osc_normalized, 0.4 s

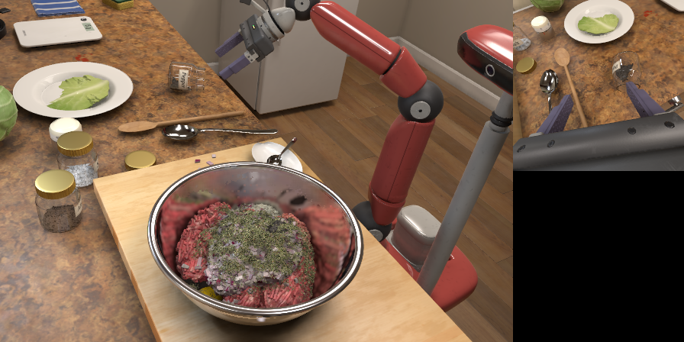R 396 -271 1027, 69 -28 -67, -31 -95 8, 88. Camera 882 704 1555, -42 -67 -61, -88 47 10

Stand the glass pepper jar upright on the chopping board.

[0.043, -0.327, -0.035, -0.051, 0.116, -0.269, -0.70]
